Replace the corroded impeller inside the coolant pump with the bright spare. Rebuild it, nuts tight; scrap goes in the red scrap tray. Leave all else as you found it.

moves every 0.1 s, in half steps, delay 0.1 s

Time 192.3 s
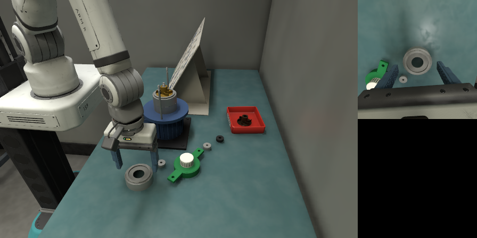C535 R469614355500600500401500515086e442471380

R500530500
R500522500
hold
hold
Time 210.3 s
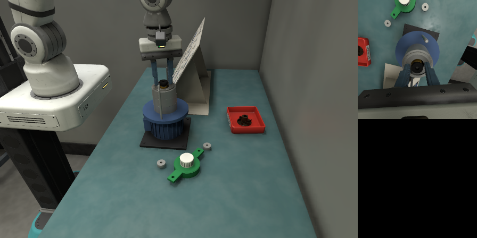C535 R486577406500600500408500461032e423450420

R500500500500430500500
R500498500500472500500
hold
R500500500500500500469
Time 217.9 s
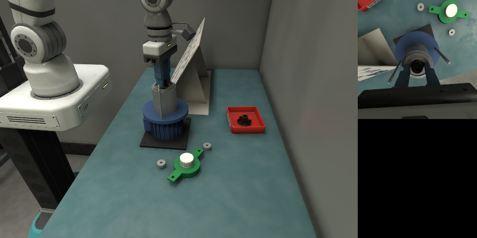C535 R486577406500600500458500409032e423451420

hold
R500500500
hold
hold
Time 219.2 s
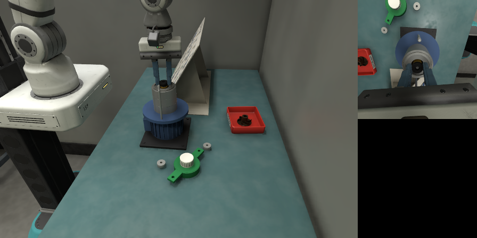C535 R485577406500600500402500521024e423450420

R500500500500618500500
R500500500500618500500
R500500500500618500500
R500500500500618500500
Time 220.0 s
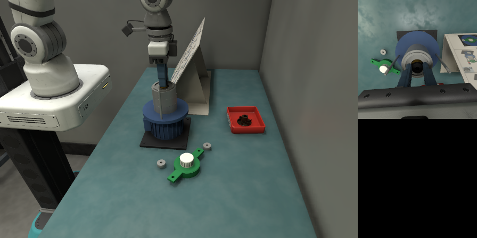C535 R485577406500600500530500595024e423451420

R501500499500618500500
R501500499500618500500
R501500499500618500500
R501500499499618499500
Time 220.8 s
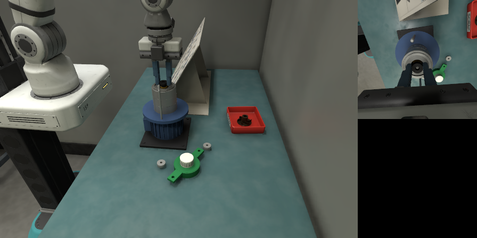C535 R486577406500600500592501461024e424451420

R500500500500618500500
R500500500500616500500
R500500500500616500500
R500500500500610500510
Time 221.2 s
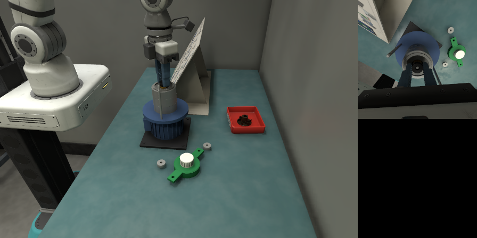C535 R486577406500600500533500406024e424451420

R500500500500572500508
R500500500500530500500
hold
hold
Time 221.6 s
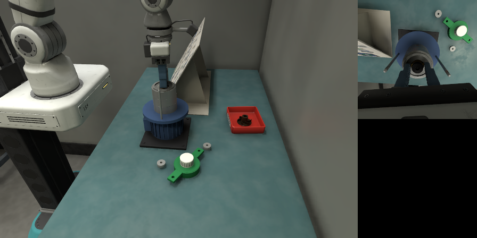C535 R486577406500600500501500400032e424451420

hold
R500500500500452500500
R500500500500406500500
R500500500499384499500
R499500499499384499500
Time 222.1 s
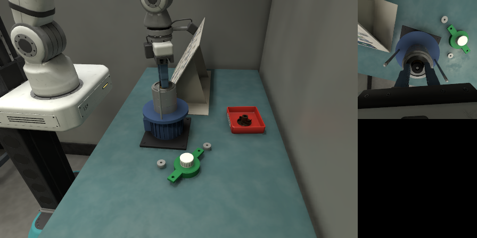C535 R486578406500600500542500409032e424451420

R499500499500382500500
R500500500499382501500
R501500501499382501500
R500500500500382500500
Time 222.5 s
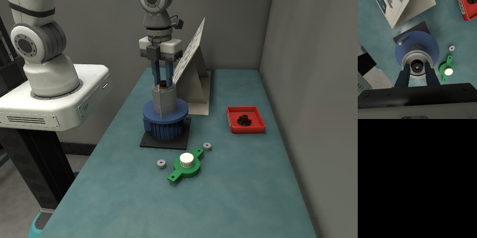C535 R486578406500600500595500470032e424451420

R499500499500384500500
R499500499500384500500
R501498501500382500500
R501498501500382500500
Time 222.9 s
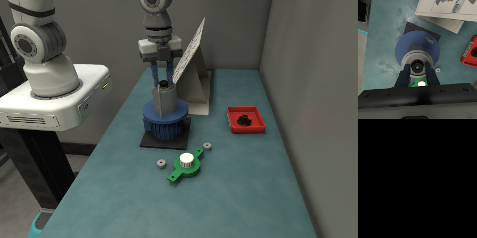C535 R485578406500600500587500550032e423451420

R500500500499382501500
R499500499499382501500
R500500500500382500500
R500500500500384500500
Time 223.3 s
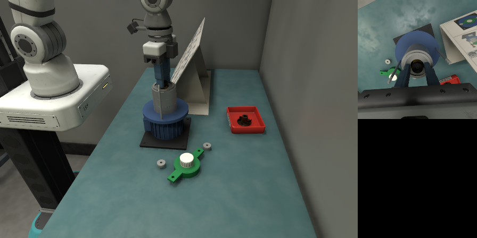C535 R486578406500600500521500598032e424451420

R500500500500384500500
R500500500500382500500
R500500500500382500500
R500500500499382499500
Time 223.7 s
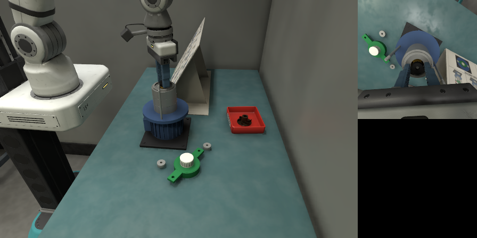C535 R486578406500600501442500581032e424451419

R500498500499382499500
R500498500499382501500
R500500500499384501500
R500500500500384500500
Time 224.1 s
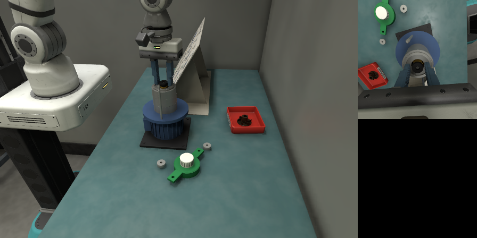C535 R486577406500600500401500512032e424451420

R497500500500382500500
R499500499500382500500
R500500500500382500500
R500500500500390500500
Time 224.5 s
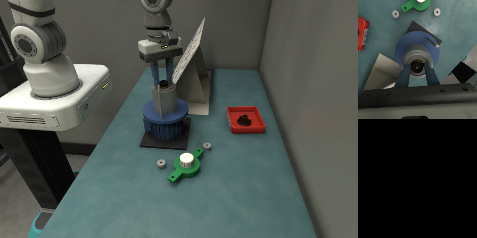C535 R486578406500600500424500435032e424451420

R500498500500428500500
hold
hold
R500500500500500500469
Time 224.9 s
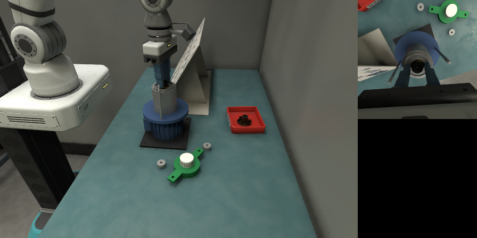C535 R486577406500600500458500409032e424451420

hold
hold
hold
hold
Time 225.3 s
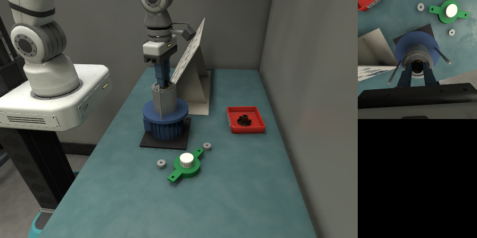C535 R486577406500600500458500409024e424451420

hold
R500500500500544500500
R500500500500588500500
R500500500500610500500
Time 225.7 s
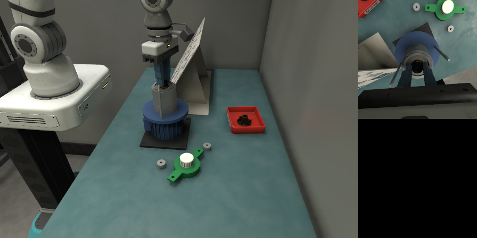C535 R486577406500600500434500425023e424451420

R500500500500610500500
R500500500500610500500
R500500500500610500500
R500500500500610500500
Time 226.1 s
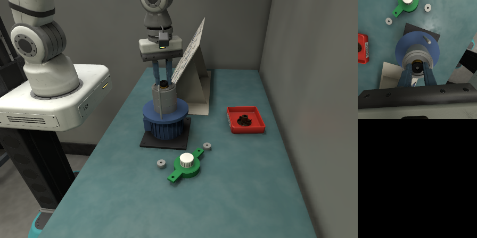C535 R486577406500600500400500494023e424451420

R500500500500610500500
R500500500500610500500
R500500500500610500500
R501500501500610500500
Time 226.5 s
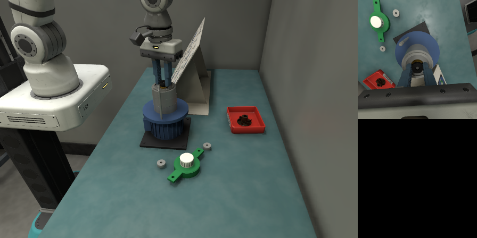C535 R485578406500600500424500566023e424451420

R501500501500612500500
R501500501500612500500
R501500501499606499500
R500500500499582499500
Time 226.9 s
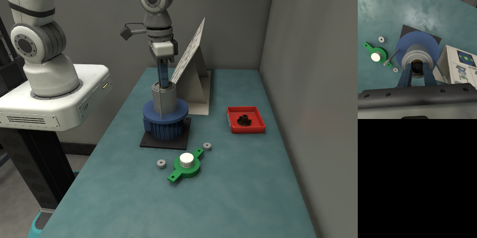C535 R485578406500600500492500600023e424451420

R501500499500558500500
R501500499500544500500
R501500499500540500500
R501500499499526499500
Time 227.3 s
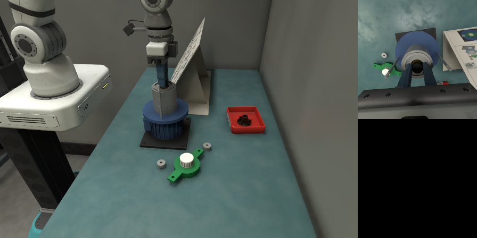C535 R485578406500600500525500597024e424451420

hold
R500500500500504500500
R500500500500504500500
R500500500500504500510
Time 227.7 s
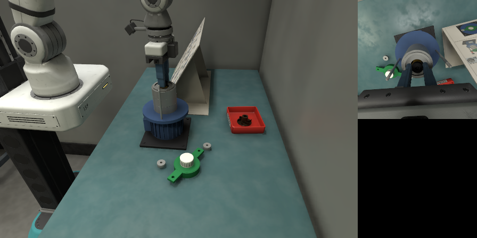C535 R486578406500600500530500596024e424451420

R500500500500502500508
R500500500500502500500
hold
R500496500500500500500
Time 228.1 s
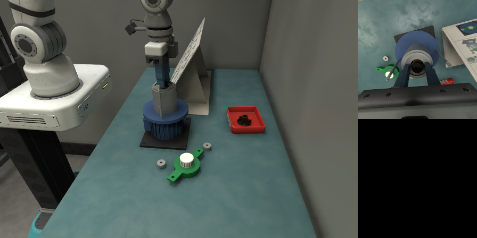C535 R486578406500600500531500595032e424451420

R500472497500494500500
R501450493500486500500
R507444477500474500500
R515458460500466500540
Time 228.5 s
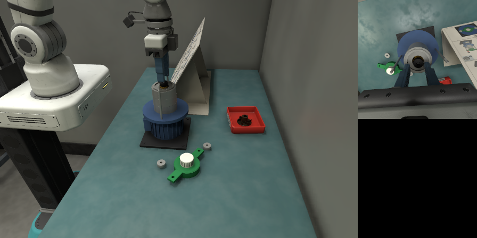C535 R486570404500600500521500598032e419449420

R525480437500460500540
R532500421500460500540
R533520414500460500540
R533534416500460500540
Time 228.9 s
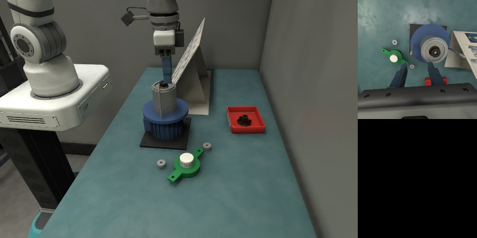C535 R492569390500600501493499600054e424451415

R530546422497458500500
R528554428497458500500
R524564435499458499500
R521572441499460499500
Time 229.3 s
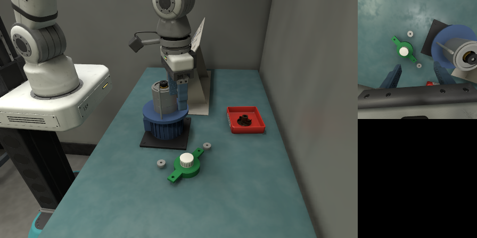C535 R497579375500600501464499593072e436457405

R519580452499460499500
R515586462500460500500
R511590473500460500500
R508588480499460499500
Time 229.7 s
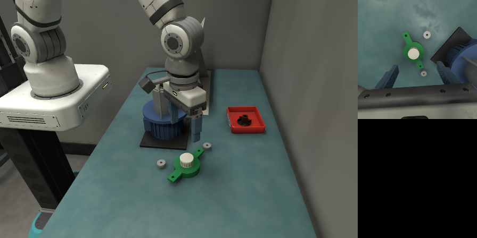C535 R500597366500600501439499579085e448467396

R504578490499460499500
R501562496499462499500
R500534497499476499500
R500512500500490500500
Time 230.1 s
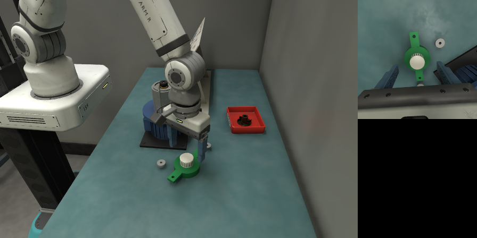C535 R501610365500600500421500562085e455474391

hold
hold
R499522501
R497546500
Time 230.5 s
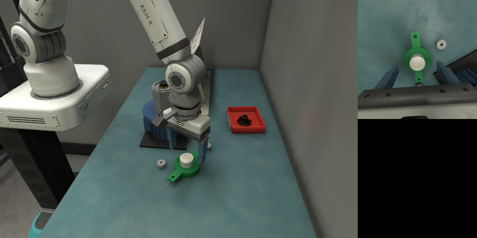C535 R501611365500600500421500561085e456475391

R497556500
R500548500
R500536500
R500524500
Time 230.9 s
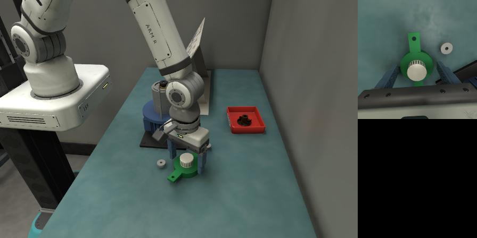C535 R501621365500600500421500561085e461481388

R500512500
R500502500499500499500
hold
R500498500500500500460
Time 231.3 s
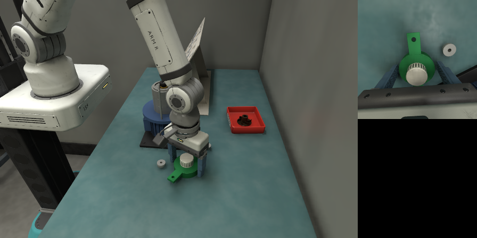C535 R501623365500600500421500561085e462482387

R500500500500500500460
R500500500500500500460
R499500501500500500460
R499500501500500500490
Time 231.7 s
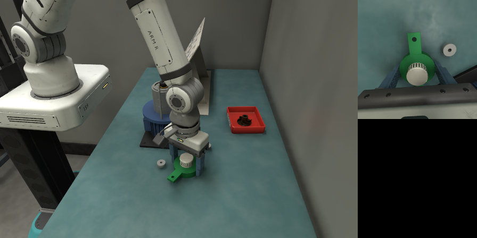C535 R501623365500600500421500561074e462482387

R500500500500500500490
R500500500500500500490
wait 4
R500470500
R500438500
R499410501500494500500
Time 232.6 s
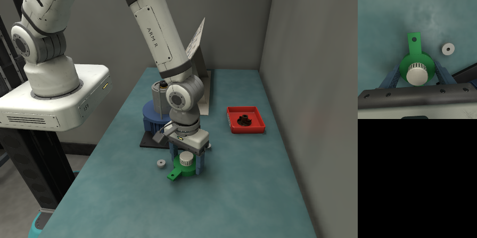C535 R501617365500600500421500561073e459478389

R496398504500486500500
R496392507500482500500
R495392512500482500500
R492396520500482503500
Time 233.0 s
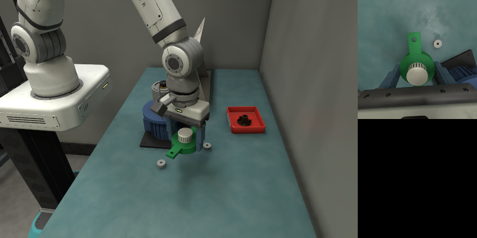C535 R500596366501600500415501552073e447466396

R490398526500480503500
R486402539500480500500
R480406549500482500500
R475420563500482500500
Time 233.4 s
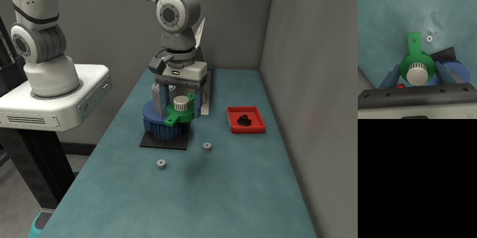C535 R497576374500600499408500540073e434456406

R471434576501482501500
R467452586501480501500
R465470592501480501500
R463492597500482500500
